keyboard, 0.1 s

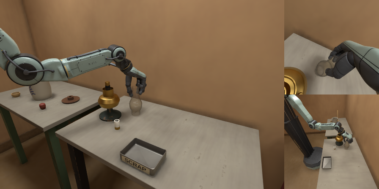R -40 327 822, 0 100 0, 73 0 68, 37, tips 20 27 149, 31 83 150, 8 83 150, -14 52 67. Camera 463, 0 38 92, 100 1 0

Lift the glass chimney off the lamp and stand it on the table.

> z3 thumb 0 -4 1 index 0 2 0 middle 0 2 1
